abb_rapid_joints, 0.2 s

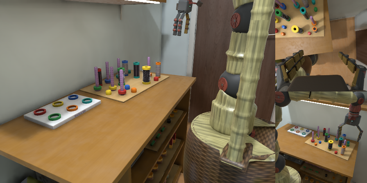R joints 42 -2 17 83 3 79 -46, 427 -337 284, 8 0 -100, 6 -100 0, 125. Torso joints 16. Camera -101 790 390, 57 -74 -36, -80 -60 -1
MoveAbsJ [42.1,-2.5,16.7,83.5,3.2,78.9,-46.4], vmax, fine, tool0;
g_MoveTo 124.5;
Set_torso [15.5];

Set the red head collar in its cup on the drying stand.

MoveAbsJ [38.8,-6.2,17.4,86.5,8.4,74.7,-47.6], vmax, fine, tool0;
g_MoveTo 87.8;
